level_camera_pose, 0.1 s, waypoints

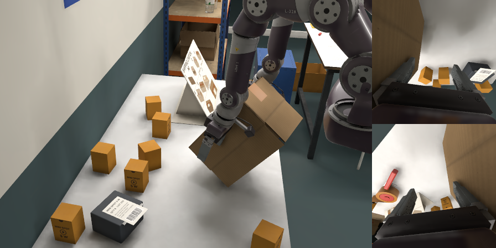R 248 671 1243, -28 95 14, -52 -3 -85, 92. L 95 673 991, -24 95 19, -54 4 -84, 92. Base. Camera 1630, 1 51 86, 100 -3 0
R562668561472595514448497415092 L524668498476595519446504416092 B500500500

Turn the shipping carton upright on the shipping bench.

R564672560493600503447499415094 L526672497495600504447501415094 B500500499
